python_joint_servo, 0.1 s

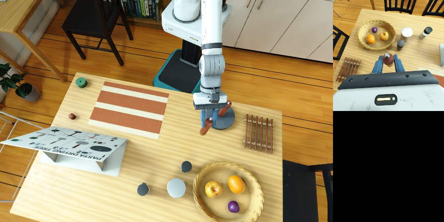R joints -34 34 93 -1 14 0, 655 397 1039, 53 35 -77, 56 -83 0, 29. Torso joints 518. Base. Camera 924 382 1719, -32 -20 -93, -50 87 -2
arm.servo_j([-0.589, 0.585, 1.621, -0.009, 0.243, 0.006])
arm.gripper.move(0.029)
torso.move(0.518)
base.move(0.000, 0.000, 0.000)

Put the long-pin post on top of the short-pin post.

arm.servo_j([-0.650, 0.492, 1.703, -0.008, 0.254, 0.005])
arm.gripper.move(0.000)
